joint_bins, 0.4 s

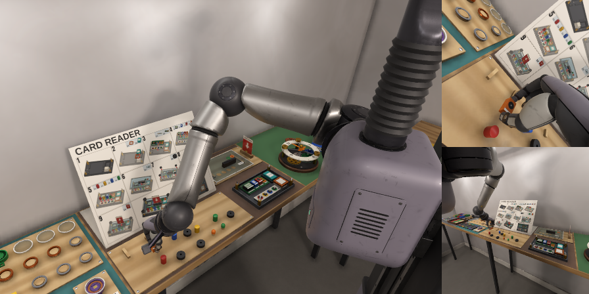R joints 101 2 36 96 60 60 -40, 490 -14 46, 0 0 -100, 87 -49 0, 11, tips 13 23 104, 12 56 105, 6 37 57, -8 34 51. Torso joints 836. Base. Camera 170 487 724, 25 -82 -52, -94 -32 6

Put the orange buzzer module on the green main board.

149 172 102 186 84 127 154 0 128 128 128 128 128 128 128 128 127 128 128 126 129 128 128 128
